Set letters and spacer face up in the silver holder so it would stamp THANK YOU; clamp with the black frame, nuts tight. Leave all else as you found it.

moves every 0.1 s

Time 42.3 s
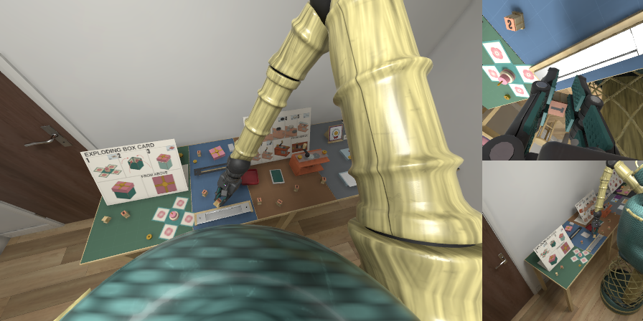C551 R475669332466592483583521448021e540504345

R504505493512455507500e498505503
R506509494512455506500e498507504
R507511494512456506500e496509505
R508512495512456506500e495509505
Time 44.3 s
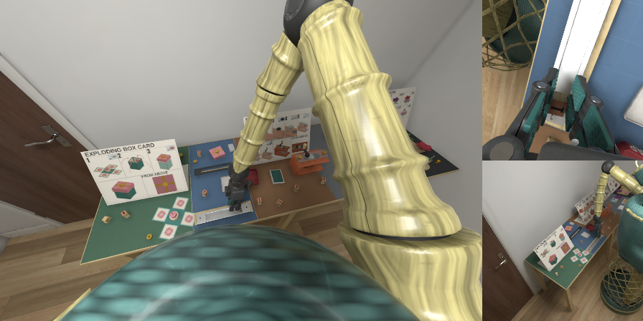C551 R488685330488597479476517595021e532515350

Re519507506
Re522509507
Re525510508
Re528513509
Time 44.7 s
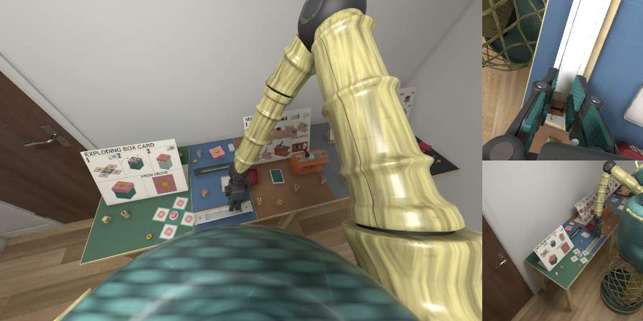C551 R488685330488597479476517595021e542518353

Re532516509
Re535519509
R499500499e539523509
Re540527508
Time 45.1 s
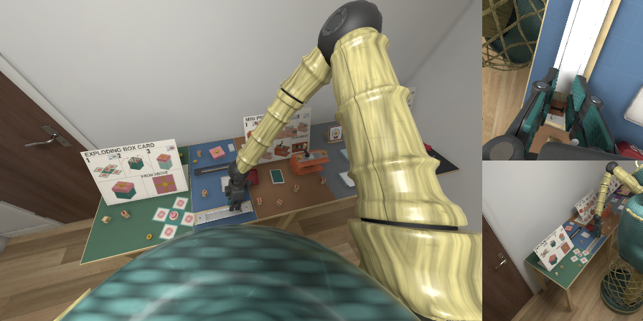C551 R488685330488597479476517595021e557527357

Re542530507
Re544534506
Re543536504
Re538536502
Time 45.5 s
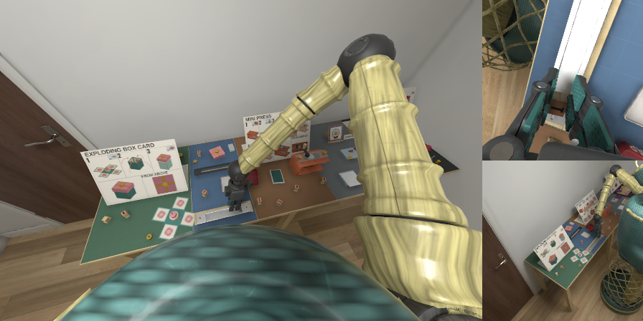C551 R488684330488597479476517595021e575541359

hold
Re506508500
hold
hold
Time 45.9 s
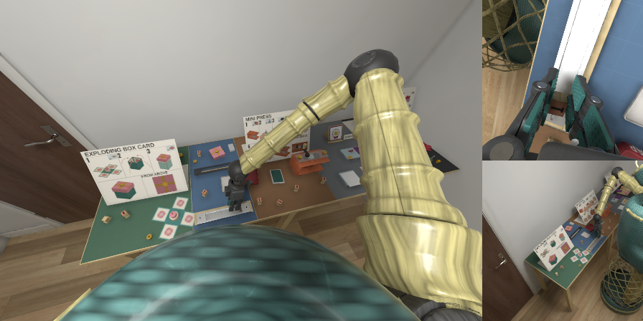C551 R488685330488597480476517596021e581546359

hold
R501500500
R501502500
R501504500
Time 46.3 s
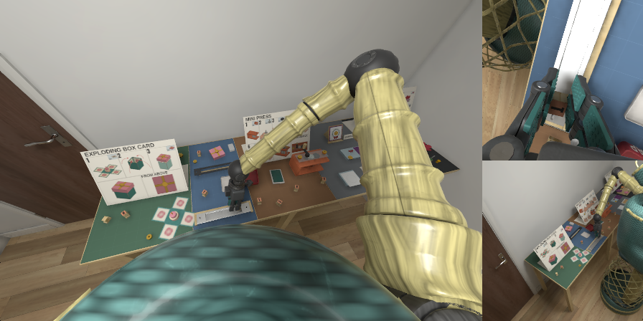C551 R488685330488597480476517596021e581547359

R501505500
R501505500
R501505500
R502505501
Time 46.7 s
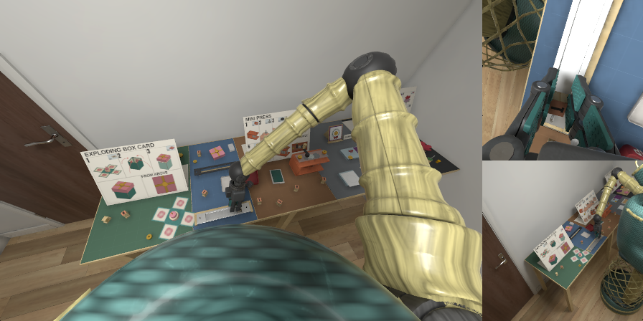C551 R489687330488597479476517595021e581548360

R502505501
R501504500
R500504500501500500500
R500502501502500500500
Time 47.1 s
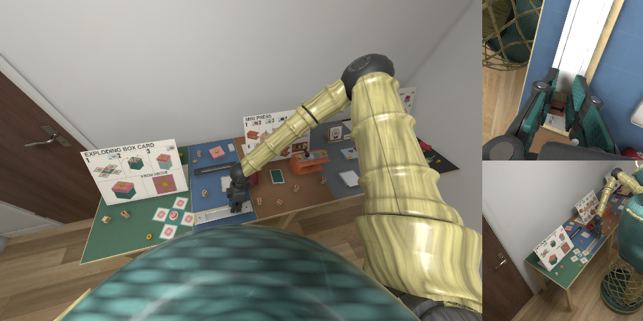C551 R489689330488597480476517596021e580549360

R500501501504500500500
R500501499507500501500e497498500
R501501497509500502500
R501501497510500503500
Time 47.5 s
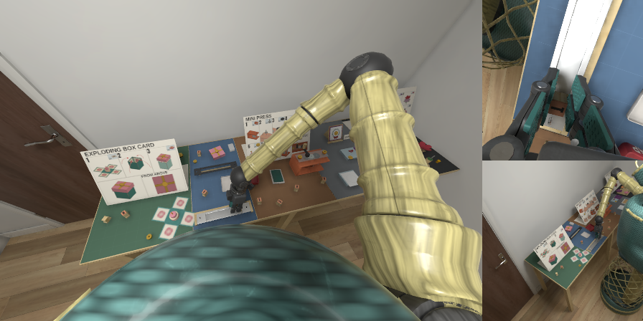C551 R489690330487599489476507597021e579548360

R501502497508500503500
R501503498
R501503499501500500500
hold
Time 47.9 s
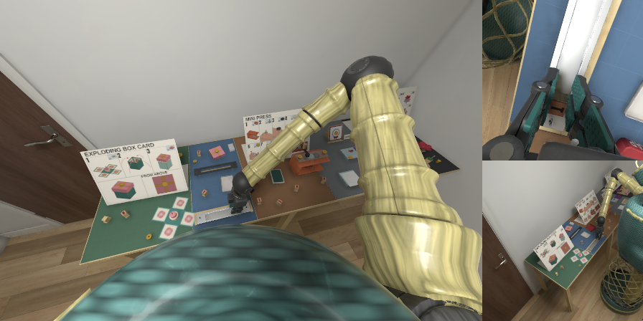C551 R490691329484599496476500597021e581550360

R500502500
hold
hold
R501500500500500500510
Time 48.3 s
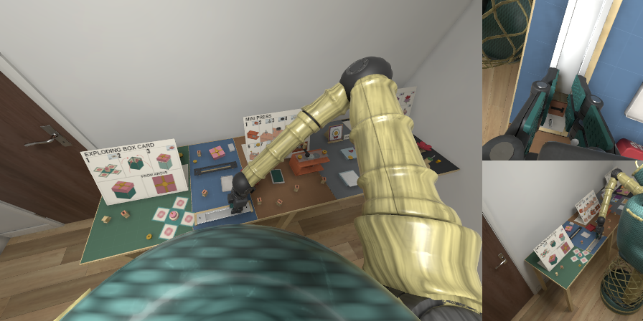C551 R490691329484599496476500597021e581551360

R501500500500500500509
R500500499
hold
R499499500
